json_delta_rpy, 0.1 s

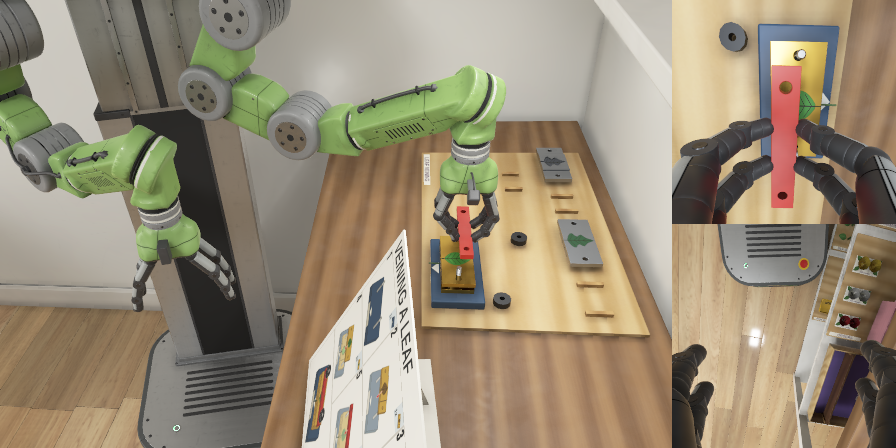R 316 38 92, 0 0 -100, 0 100 0, 126, tips 18 -74 147, 18 74 147, -18 74 147, -18 -74 147. L 258 524 99, -1 1 -100, -23 -97 -1, 16, tips 18 16 146, 18 -16 146, -18 -16 146, -18 16 146. Base. Camera 1057 242 755, -79 6 -61, 12 99 -7

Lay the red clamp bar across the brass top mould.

{"left": {"position": {"x": 6.2, "y": -4.9, "z": 0.3}, "grip": 0.01}}
